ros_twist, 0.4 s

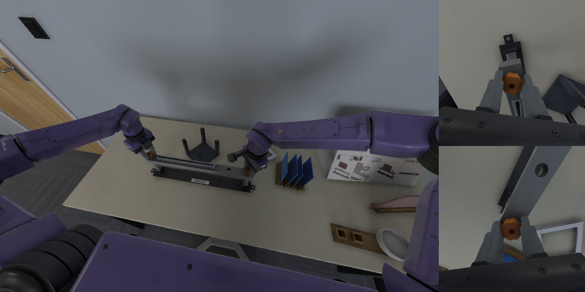R 434 -57 166, 1 0 -100, 80 61 1, 28. L 435 383 166, 0 0 -100, 92 -39 0, 28. Base. Camera 124 13 707, 60 11 -79, 18 -98 0

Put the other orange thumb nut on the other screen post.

right_twist: {linear: {x: 0.000, y: 0.000, z: -0.005}, angular: {x: 0.00, y: 0.00, z: 0.00}}
right_gripper: {position: 0.018}
left_twist: {linear: {x: 0.000, y: 0.000, z: -0.005}, angular: {x: 0.00, y: 0.00, z: 0.00}}
left_gripper: {position: 0.018}
cmd_vel: {linear: {x: 0.000, y: 0.000}, angular: {z: 0.000}}
